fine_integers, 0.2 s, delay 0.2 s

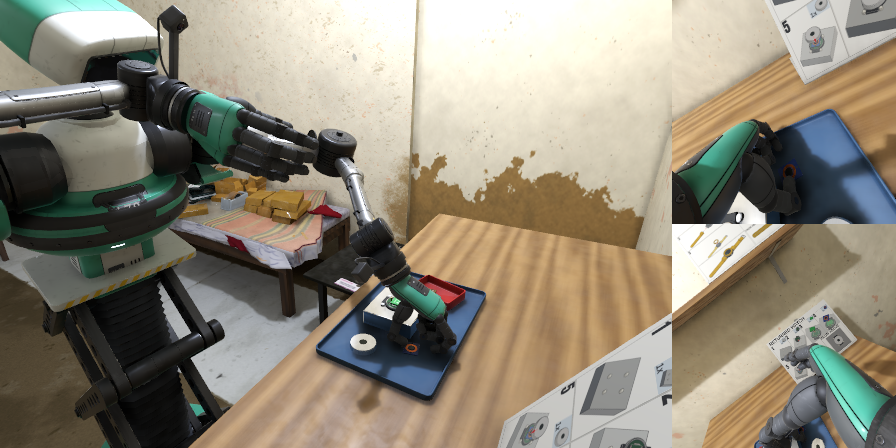R 450 116 399, 43 83 -35, 88 -48 -6, 96, tips 15 -12 123, 21 106 124, 4 106 125, -13 107 122, -28 104 102. L 569 274 2, 5 -12 -99, -95 -32 -1, 26, tips 17 -17 106, 17 -72 107, 6 -43 74, -10 -41 65, -21 -39 60. Base. Camera 851 -250 502, -62 68 -39, 75 66 -3
44963,11576,39905,-18876,-10671,-12580,9600,1493,-1203,12306,2112,10563,12425,394,10631,12533,-1255,10667,12163,-2815,10435,10224,56851,27445,194,24897,-17904,1772,2569,1725,-1698,10650,1667,-7186,10736,650,-4347,7407,-954,-4095,6506,-2122,-3880,5975,0,0,0

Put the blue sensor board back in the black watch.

44994,11581,39901,-18875,-10672,-12581,9600,1492,-1200,12307,2112,10562,12425,393,10631,12533,-1256,10666,12164,-2815,10434,10224,56729,27453,648,25036,-17578,1738,2183,1769,-2072,10624,1637,-7189,10727,651,-4349,7419,-956,-4024,6596,-2101,-3886,5998,13,5,-1
